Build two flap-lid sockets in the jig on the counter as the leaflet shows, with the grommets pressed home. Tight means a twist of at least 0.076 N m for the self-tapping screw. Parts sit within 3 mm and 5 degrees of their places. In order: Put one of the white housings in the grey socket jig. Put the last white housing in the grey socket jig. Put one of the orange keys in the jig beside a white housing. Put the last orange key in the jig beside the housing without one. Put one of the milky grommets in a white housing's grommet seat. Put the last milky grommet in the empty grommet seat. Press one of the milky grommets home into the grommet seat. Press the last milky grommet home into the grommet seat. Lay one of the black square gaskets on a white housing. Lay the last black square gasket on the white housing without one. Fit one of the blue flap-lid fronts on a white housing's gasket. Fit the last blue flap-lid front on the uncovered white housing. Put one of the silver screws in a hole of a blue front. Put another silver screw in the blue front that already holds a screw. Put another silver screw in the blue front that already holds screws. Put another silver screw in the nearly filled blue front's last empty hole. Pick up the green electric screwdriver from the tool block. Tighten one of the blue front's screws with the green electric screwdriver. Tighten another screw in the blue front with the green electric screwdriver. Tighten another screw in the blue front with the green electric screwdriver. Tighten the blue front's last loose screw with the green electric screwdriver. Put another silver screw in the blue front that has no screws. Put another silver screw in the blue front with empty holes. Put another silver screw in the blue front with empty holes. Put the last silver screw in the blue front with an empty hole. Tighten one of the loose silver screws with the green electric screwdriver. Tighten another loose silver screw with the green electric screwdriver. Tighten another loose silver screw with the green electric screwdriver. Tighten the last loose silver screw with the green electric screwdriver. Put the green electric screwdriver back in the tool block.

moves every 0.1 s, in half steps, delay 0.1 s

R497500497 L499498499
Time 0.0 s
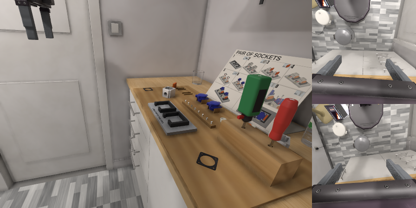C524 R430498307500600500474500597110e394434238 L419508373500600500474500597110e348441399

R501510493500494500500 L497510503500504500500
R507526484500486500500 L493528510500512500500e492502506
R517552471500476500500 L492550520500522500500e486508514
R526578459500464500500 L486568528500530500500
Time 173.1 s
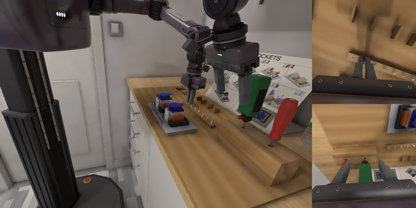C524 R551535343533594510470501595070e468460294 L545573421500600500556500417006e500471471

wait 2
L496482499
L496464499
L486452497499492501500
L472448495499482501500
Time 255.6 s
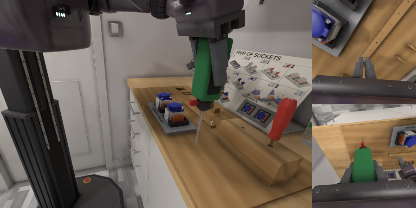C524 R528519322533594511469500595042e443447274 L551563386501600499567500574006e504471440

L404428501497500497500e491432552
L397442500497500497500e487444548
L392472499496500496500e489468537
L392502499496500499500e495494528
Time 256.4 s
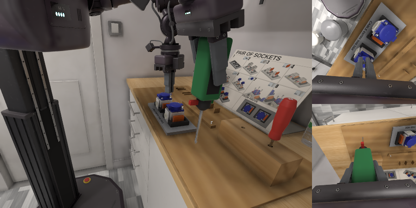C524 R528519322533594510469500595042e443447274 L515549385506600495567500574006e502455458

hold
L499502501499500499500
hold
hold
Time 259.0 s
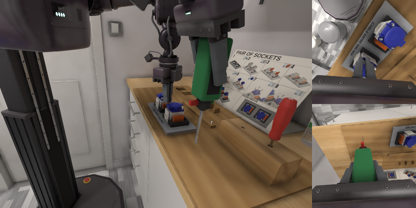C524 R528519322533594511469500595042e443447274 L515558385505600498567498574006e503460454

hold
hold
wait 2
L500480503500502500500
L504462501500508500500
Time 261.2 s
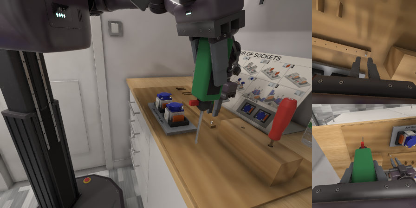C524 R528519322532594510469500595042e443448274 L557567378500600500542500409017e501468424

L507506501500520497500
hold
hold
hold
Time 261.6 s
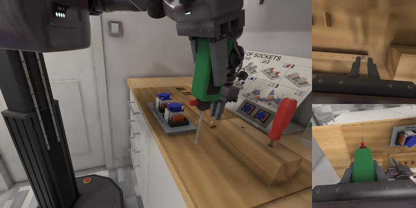C524 R528519322533594511469500595042e443447274 L559568377500600500530500405017e500472419

hold
hold
L494498506
L493498507
hold
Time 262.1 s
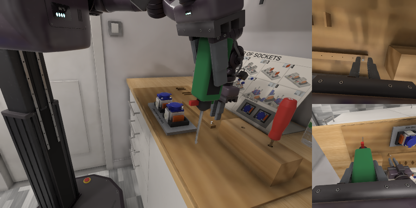C524 R528519322532594511469500595042e443447274 L559568377500600500530500405017e500472419

hold
hold
L493510504
L492518503
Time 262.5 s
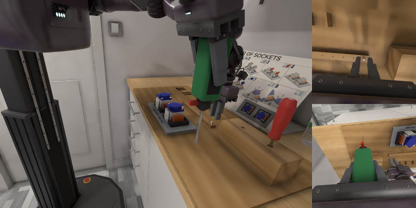C524 R528519322533594511469500595042e443447274 L559568378500600500530500405017e500472420

L493520504
L496516504
hold
hold
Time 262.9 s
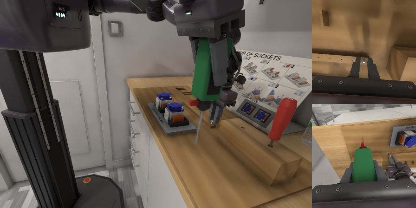C524 R528519322533594511469500595042e443447274 L559573378500600500530500405017e499475418

L494498506500500500483
hold
hold
hold
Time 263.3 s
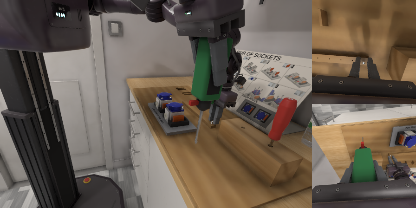C524 R528519322533594511469500595042e443447274 L559573378500600500530500405017e499475418

hold
hold
hold
hold
L494482506
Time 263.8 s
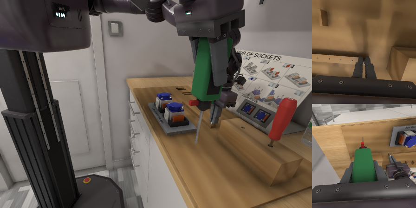C524 R528519322533594511469500595042e443447274 L559573378500600500530500405006e499475418

L493466504
L489456503500508500500
L480454503500522500500e506476514
L472456500500542500500
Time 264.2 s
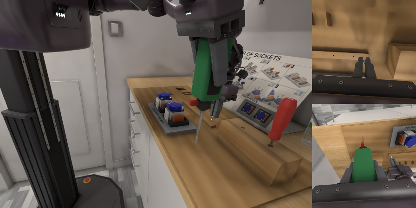C524 R528519322533594511469500595042e443447274 L558566377500600501525500403006e500470421

L462462499501558501500
L456466496504568501500
L453468494504570501500
L452472492503570503500
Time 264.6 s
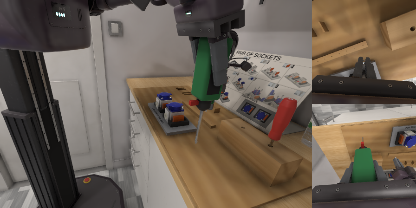C524 R528519322532594511469500595042e443447274 L550558376501600502479502402006e501461426

L452478495501570501500e497476509
L449482498501572501500
L448484499503572503500
L446484498503570503500
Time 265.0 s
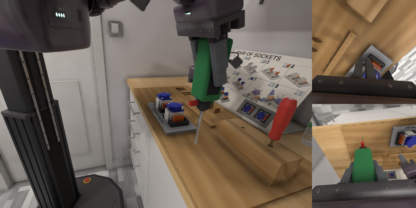C524 R528519322532594511469500595042e443447274 L540553374501600504431504428006e501453430

L445486497503570503500
L448488497504570504500
L448488497504570504500
L446488498503568506500
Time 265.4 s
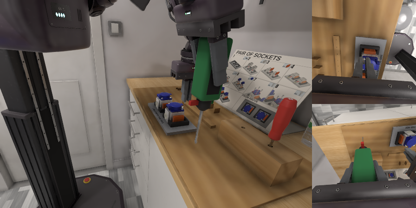C524 R528519322533594511469500595042e443447274 L528551373502600506403503475006e498445430

L450490499503564506500
L463496501501548504500
L476504502501530501500
L487510502500514500500
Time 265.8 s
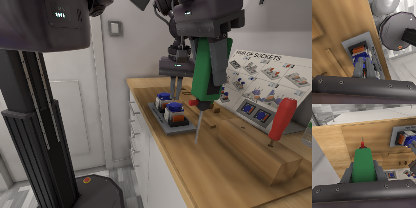C524 R528519322533594511469500595042e443447274 L519549373501600507402500518006e495439428

L496510501
L499506504
hold
L497498503
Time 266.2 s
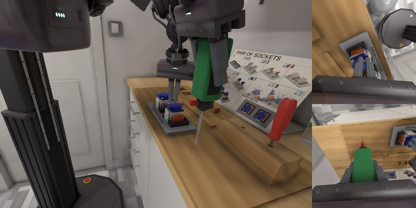C524 R528519322532594511469500595042e443447274 L518551373502600508402500521006e495439428

hold
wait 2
L500498500
L501500501
L500500503
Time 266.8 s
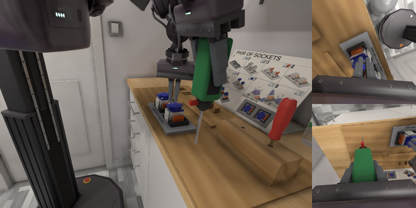C524 R528519322533594511469500595042e443447274 L518551372502600507402500521006e495440428

hold
hold
L497506503
L496516504503502500500
L496520504e508526489
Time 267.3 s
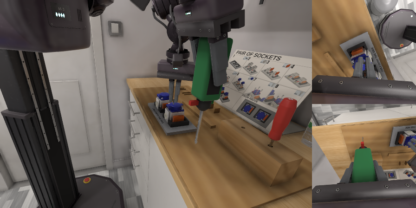C524 R528519322533594511469500595042e443447274 L519552372502600507402500521006e495440427

L499518504e511528497
L499516504e508522497
L499512504
L497508503
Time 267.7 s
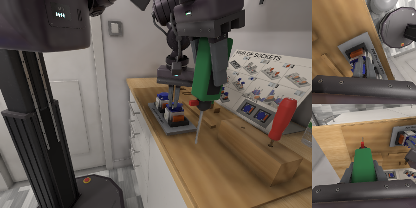C524 R528519322533594511469500595042e443447274 L519557373502600509402500522006e497444427

L497506503
hold
hold
hold
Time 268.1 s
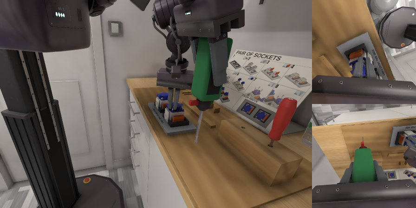C524 R528519322533594511469500595042e443447274 L519558373502600509402500522006e497445426

L497498503500500500511
hold
hold
hold
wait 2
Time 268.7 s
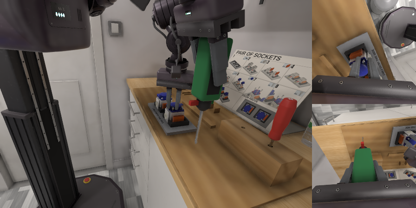C524 R528519322533594511469500595042e443447274 L519558373502600509402500522017e497445426

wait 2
L497482503
L497464509500500500540
L502462530500500500540
L506470554500500500540
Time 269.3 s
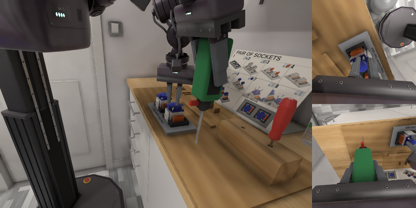C524 R528519322532594511469500595042e443447274 L519553374502600509402500522017e497443428

L511480580500500500540e505488569
R497496509 L514488603500500500536e510504593
R495496526 L514492612e507516605
R489494551 L514494614e502526607
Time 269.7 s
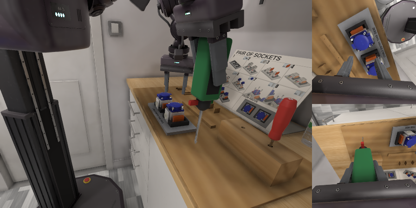C524 R528519322533594511469500595042e444447274 L521550389502600509402500522053e498440444

R484492585500500500500 L514492614e490518599
R480492612 L513490613e482514594
R479492625 L513490613e474516592
R478490626 L514492614
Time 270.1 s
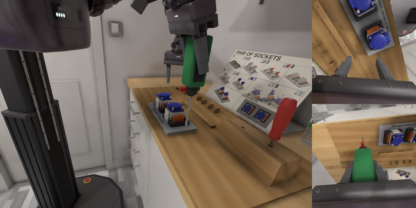C524 R525518343533594510470500595042e451445280 L526548417502600508403500522060e496444468

R478492626 L516492613
R479492616 L514490609
R483496589e541492567 L513490607
R487500560e526494551 L511492600
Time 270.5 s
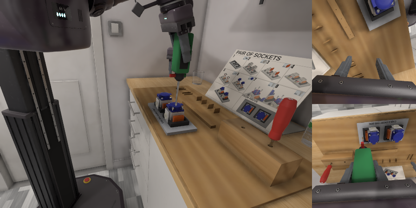C524 R522517370532594510469500595042e464442296 L530546443502600508403500522060e487446487

R492504528e515500525 L508492575e472522540
R496508504e509506508 L505492547e485522524
R497506494e504506501 L500496520
Re501502501 L500498503
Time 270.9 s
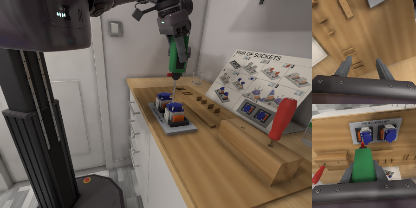C524 R521519376532594510470500595042e467441303 L532545458502600508402500522060e479449497

R497498497500502500500
hold
hold
hold
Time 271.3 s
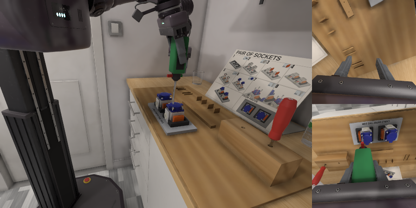C524 R521519376532594510470500596042e468441303 L533545458502600509402500522060e479450498

hold
R496496493 L497496494
R496496493 L496496493
hold
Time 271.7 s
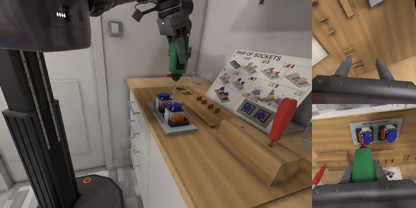C524 R521519375532594510470500596042e467441303 L533545458502600509402500522060e479450497

hold
R496496499
hold
R497498497 L497498497
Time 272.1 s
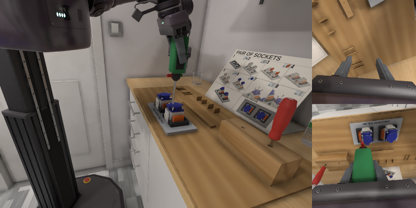C524 R521519375532594510470500596042e467441302 L532545458502600509402500522060e479450497

R497504497
R496508496500498500500
R496508496
R497506497
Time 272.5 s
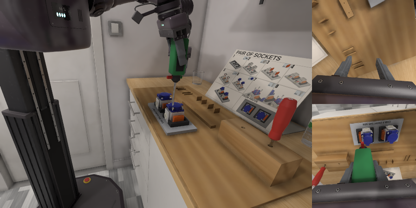C524 R521521375532594510470500595042e467442302 L532545457502600509402500522060e479450497

R496506499
R496506499
R496508499
R497510497
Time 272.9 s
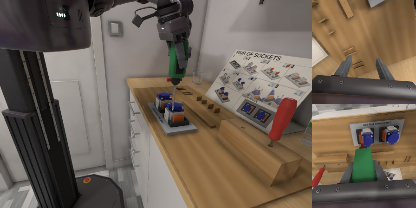C524 R521523375532594510470500595042e468443302 L532545458502600509402500522060e479450497

R497510497
R497514497
hold
R497514497501500501500
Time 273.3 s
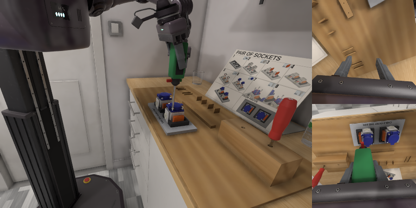C524 R521523375533594510469500595042e468444302 L532545458502600509402500522060e480449497

R497516497
hold
hold
R497516497
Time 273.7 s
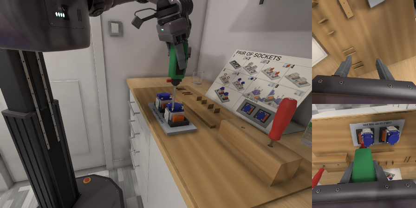C524 R521523375533594511469500595042e468444302 L532545457502600509402500522060e480450497

hold
R497516497
hold
R497516497
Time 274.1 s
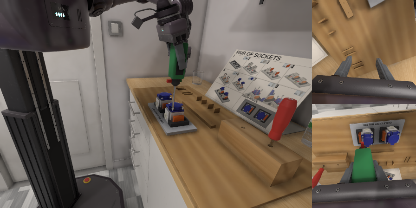C524 R521523375532594511468500595042e468444302 L532545458502600509402500522060e480450497

hold
R497516497
hold
R497516497
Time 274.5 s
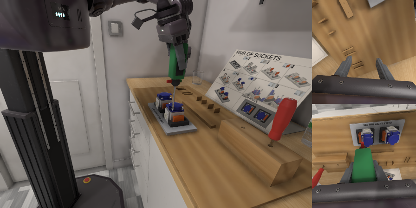C524 R521524375532594511468500595042e468444302 L532545458502600509402500522060e480450497

hold
R497516497
hold
R497516497
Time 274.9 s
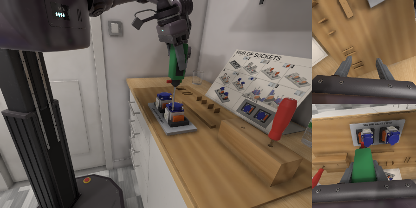C524 R521524375532594511468500595042e468444302 L532545458502600509402500522060e480450497

hold
R496516499
hold
R497516497
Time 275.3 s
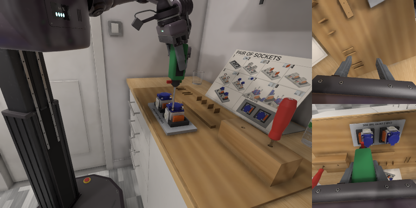C524 R521524375533594511469500595042e468444302 L532545458502600509402500522060e480450497

hold
hold
hold
hold
